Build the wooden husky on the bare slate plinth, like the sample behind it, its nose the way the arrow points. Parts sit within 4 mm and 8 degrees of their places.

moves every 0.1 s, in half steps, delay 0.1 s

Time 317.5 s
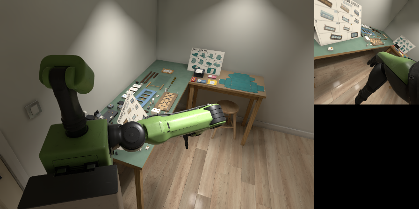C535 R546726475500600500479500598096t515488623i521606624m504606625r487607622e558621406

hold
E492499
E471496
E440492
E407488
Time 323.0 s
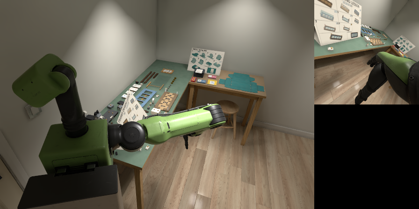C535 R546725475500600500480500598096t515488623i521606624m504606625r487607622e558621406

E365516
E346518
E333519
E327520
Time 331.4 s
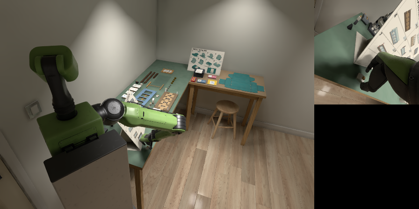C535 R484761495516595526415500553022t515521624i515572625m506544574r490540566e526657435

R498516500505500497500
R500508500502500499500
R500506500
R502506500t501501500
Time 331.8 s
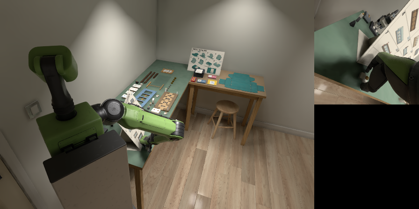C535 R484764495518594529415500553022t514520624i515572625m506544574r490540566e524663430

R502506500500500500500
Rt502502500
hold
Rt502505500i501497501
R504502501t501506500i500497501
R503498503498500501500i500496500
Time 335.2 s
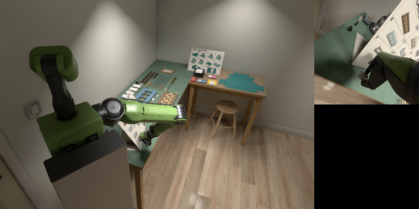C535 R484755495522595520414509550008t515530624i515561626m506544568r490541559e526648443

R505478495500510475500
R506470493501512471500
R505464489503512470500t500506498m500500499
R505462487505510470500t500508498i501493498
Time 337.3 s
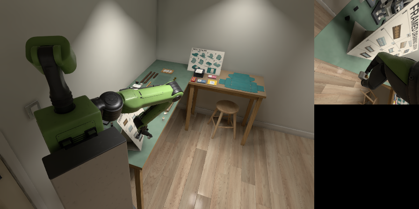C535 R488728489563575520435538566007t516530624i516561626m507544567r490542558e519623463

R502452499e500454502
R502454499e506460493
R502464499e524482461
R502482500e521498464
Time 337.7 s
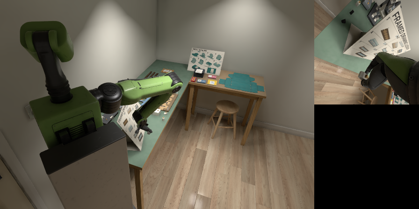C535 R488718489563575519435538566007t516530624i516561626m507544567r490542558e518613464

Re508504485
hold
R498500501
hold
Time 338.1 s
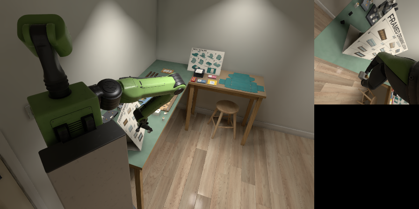C535 R488716490563575520434538565007t516530624i516561626m507544567r490542558e521612459

R498498500
R492496517501498504500
R480496540504496509500
R467492568505494514500
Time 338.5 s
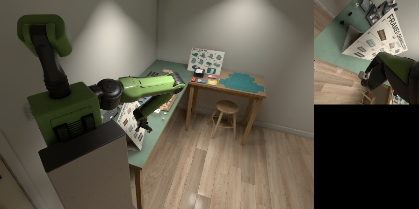C535 R487716491562576520434537565007t516530624i516561626m507544567r490542558e520611461

R457486582506492518500
R451478591505490520500
R449472588505490520500
R450466586505490520500
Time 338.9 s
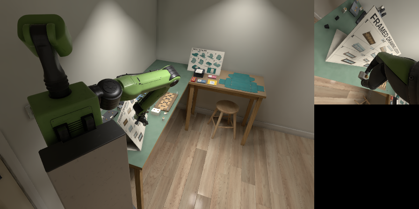C535 R479713507551582526426526562007t516530624i516561626m507544567r490542558e514606470

R449462582503492519500
R449456580502492517500
R448452578502490517500
R446446575502490517500
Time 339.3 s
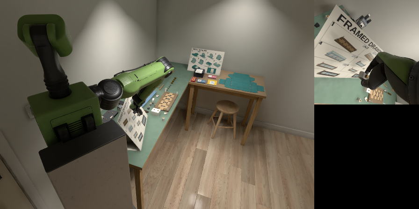C535 R468706525538587531420514558007t516530624i516561626m507544567r490542558e505598478

R448440570501490515500
R449436566501490515500
R448432561499490514500
R449428557499490512500
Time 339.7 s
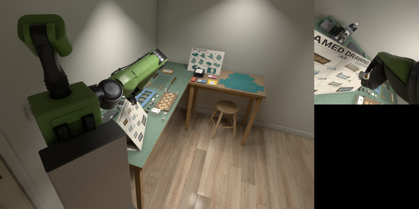C535 R454692542524591533414504551007t516530624i516561626m507544567r490542558e495588483

R450424554498490510500
R449422547498490510500
R448416543498492510500
R450414537496492507500
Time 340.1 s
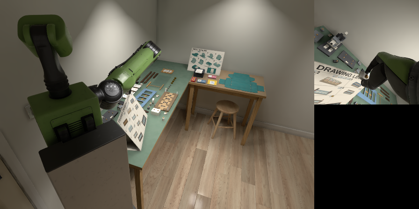C535 R443676553514593533410498545007t516530624i516561626m507544567r490542558e487578486

R451412533496492507500
R461428523497494505500
R474450514497496503500
R486474505
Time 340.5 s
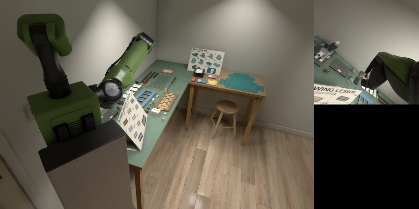C535 R433660559509595531409495540007t516530624i516561626m507544567r490542558e480570486

hold
hold
hold
R500500500500500500500
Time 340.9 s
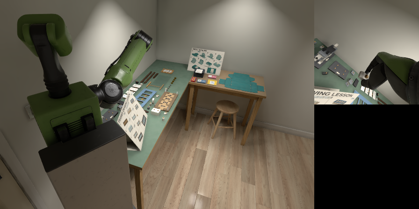C535 R432657560508595530408495540007t516530624i516561626m507544567r490542558e479570486

B506500500
B518500501
B533500502
B546500504
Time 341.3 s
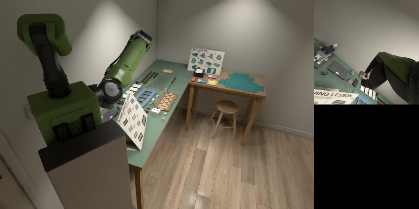C535 R431657561508595531408495540007t516530624i516561626m507544567r490542558e478570488

B556500505
B560501506
B559501505
B553500503
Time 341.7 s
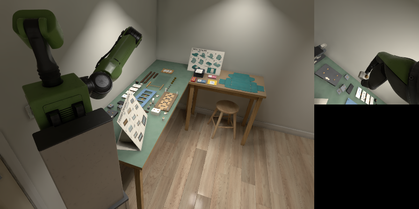C535 R414658579508595530408495539007t516530624i516561626m507544567r490542558e463570506

B544500501
B532500502
B517500502
B505500505
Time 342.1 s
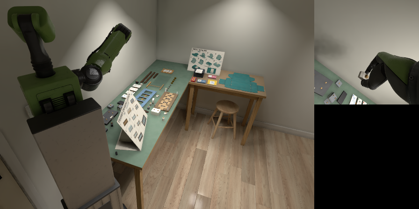C535 R399658595508595530408496538007t516530624i516561626m507544567r490542558e448570522

B499500515
B498500523
R497498497 B499500521
R494502505
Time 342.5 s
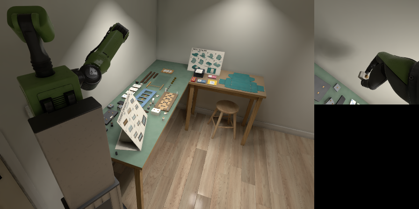C535 R393657594506595531406495534007t516530624i516561626m507544567r490542558e444570523

hold
hold
R506498496
hold
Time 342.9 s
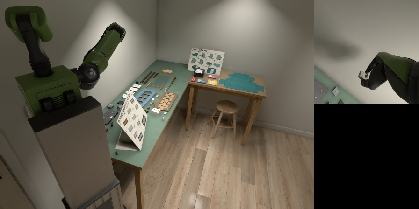C535 R389658595506595531406495533007t516530624i516561626m507544567r490542558e441570524

hold
hold
Rt502506499i500495499r500500501
hold
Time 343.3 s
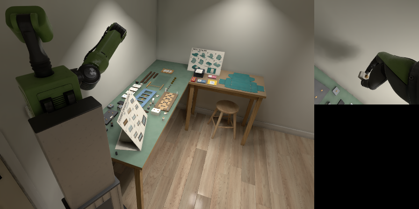C535 R389657594506595531406495533007t516530624i516561626m507544567r490542558e442570524

hold
R508498501498498499500
R513498504498496499500t500504499i501494498
R511498504
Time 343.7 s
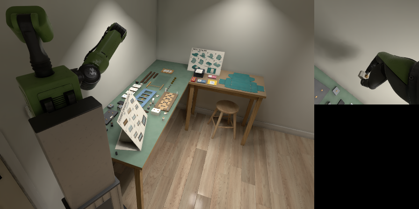C535 R390657594506595530405495532007t517531624i515562626m507544567r490542559e442570524

hold
hold
hold
Rt499505499
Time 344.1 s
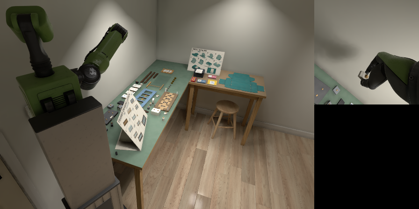C535 R391657595505595530405495531007t517530625i516561626m507544567r490542559e443571524

R498502499
R500510500e498510499
R500518500e500518500
R500524500e500526500
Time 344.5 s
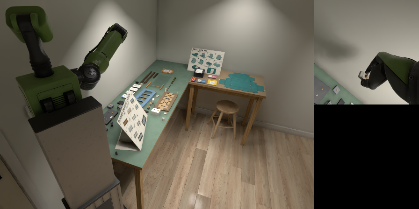C535 R391658595505595530405496531008t516530625i516561626m507544567r490542559e443571524

R498528499e500532500
R498536499e500536500
R500542500e498542499
R500548500e497544501
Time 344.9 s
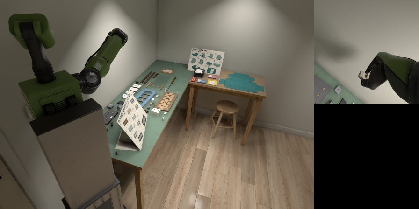C535 R391664595505595530405495531008t516530625i516561626m507544567r490542559e443577524

R500554500e497546501
R498552499e497546501
R497550501e497546501
R499544502e500544500
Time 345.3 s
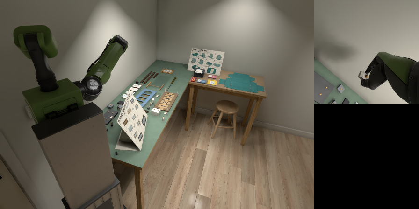C535 R391675594506595530405496532008t516530625i516561626m507544567r490542559e443587524

R499546502e500546500
R499548502e500546500
R498550499e498546499
R498548499e500546500
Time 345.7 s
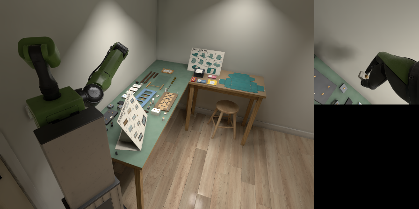C535 R391686595506595530405496532008t516530625i516561626m507544567r490542559e443600524

R497546501e500544500
R499546502e500546500
R499546502e500546500
R499548502e500546500
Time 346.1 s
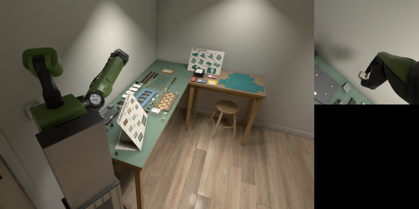C535 R391696594506595530405496532008t516530625i516561626m507544567r490542559e443610524

R499546502e500544500
R497546501t499506498e500544500
R498546499e500546500
R498548499e500546500
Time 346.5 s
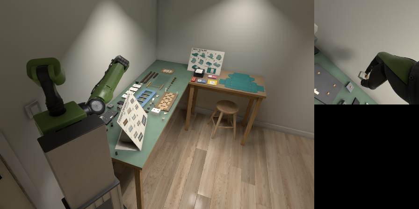C535 R391705595506595530405496532007t516530625i516561626m507544567r490542559e443617524

R499548502e500546500
R499548502e499546502
R499548502e500546500
R498548499e500546500
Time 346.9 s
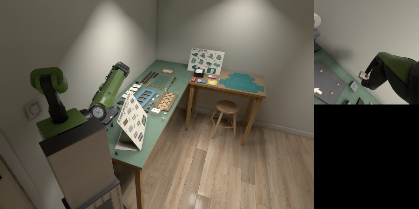C535 R391715595506595530405496532007t515530624i516561626m507544567r490542559e443627524

R498548499e500546500
R499546502e500546500
R499546502e500546500
R499548502e500546500
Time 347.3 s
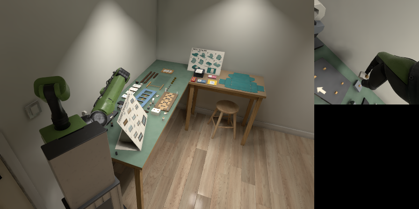C535 R391726595506595530405496532007t515530624i516561626m507544567r490542559e443640524

R498548499e500546500
R498546499e500546500
R499548502e500546500
R499546502e500546500
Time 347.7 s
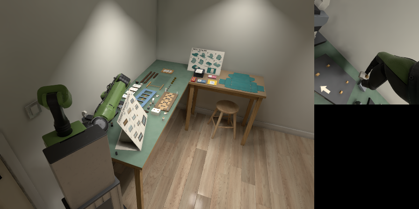C535 R391735594506595530405496532007t515530624i516561626m507544567r490542559e443647524

R499546502e500546500
R498546499e500544500
R498544499e500544500
R500538500t501505499e503544499
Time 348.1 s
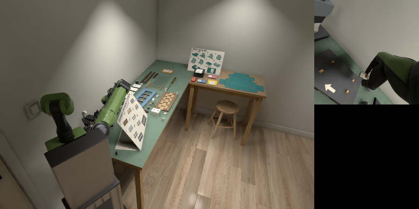C535 R391745595506595530405496532007t515530624i516561626m507544567r490542559e443657524

R499530502e503538499
R500524500e501528498
R500516500e500518500
R501508498e500512500
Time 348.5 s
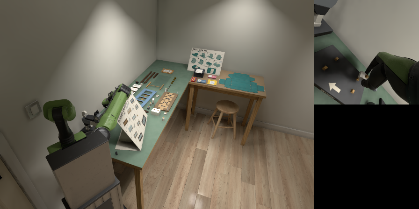C535 R391752595505595530405495531007t515530624i516561626m507544567r490542559e443665524

R501504498e500506500
Re500502500
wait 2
R501506498
R501512498499500497500
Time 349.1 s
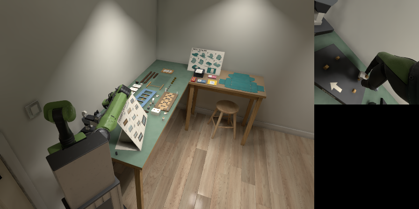C535 R391753595505595530405496531007t515530624i516561626m507544567r490542559e443666524

R500514500499500496500
R498510499501502498500
R498506499
R500504500
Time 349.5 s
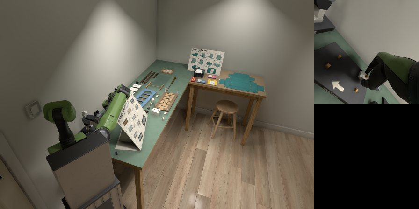C535 R391756594508595530405497532007t515530624i516561626m507544567r490542559e442667525

R500504500501500498500
R500504500501502498500
R498506499
R500508500501504498500
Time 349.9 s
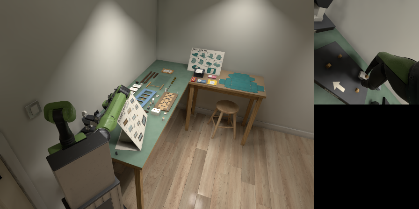C535 R391756595508595530405498533007t515530624i516561626m507544567r490542559e441667525

hold
hold
hold
R501502498496502501500
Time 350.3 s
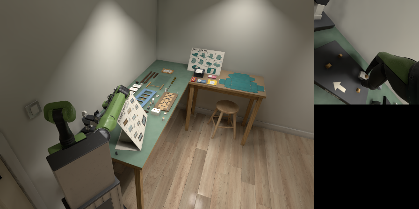C535 R391757595509595530406498534007t515530624i516561626m507544567r490542559e441667525

R501502498493506502500
R500504500496506501500
R500506500
hold
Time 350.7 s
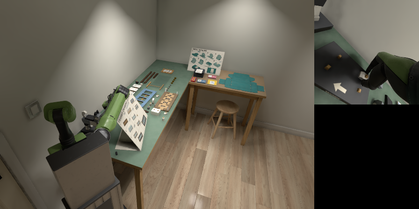C535 R392758595509596527407499537007t515530624i515561626m507544567r490542559e440668525

R499500497
Rt501506499
hold
Rt501504499i500496499
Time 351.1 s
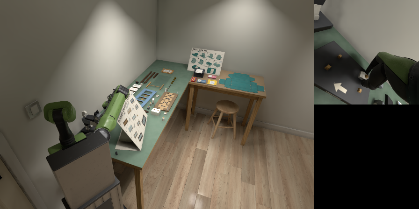C535 R391758594509596527407499537007t515530624i516561626m507544567r490542559e440668525

Rt500501500i500499500
Rt500499500i500501500
Rt500497500i500502500
Rt500496500i500503500
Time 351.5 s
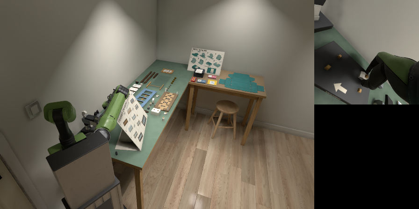C535 R391758594509596527407499537009t515529624i515563626m507544567r490542559e440668525

Rt500495500i500504500
Rt500493500i499509500m500500502r500499503
Rt500493500i499509499r500499505
R500500500t500494500m500500502r500499505
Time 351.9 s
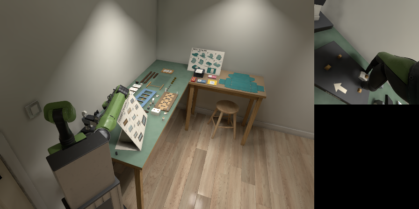C535 R391758594509596527407499537017t515524624i515569626m507544568r490541561e440668525

Rt500495500i500501500m500500502r500499504
Ri500498500m500500505
R501492498500498500500t501498500
R501484498499496502500t501499500m500500502
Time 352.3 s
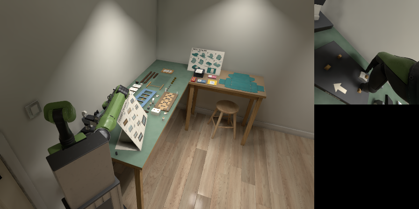C535 R391758594509596527407499537023t515519624i515571625m507544572r490540566e440668525

R503474499498492506500t500502500i500499500m500500502
R502470501498490506500t500504500
R502468501498490506500t500504500
R500468500497492503500t500503500
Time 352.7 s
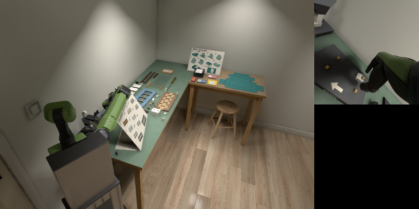C535 R392753594505596526405496531021t515521624i515571625m507544574r490540566e442667524

R501480498497494501500
hold
R500500500500500500500
R500500500
E502500
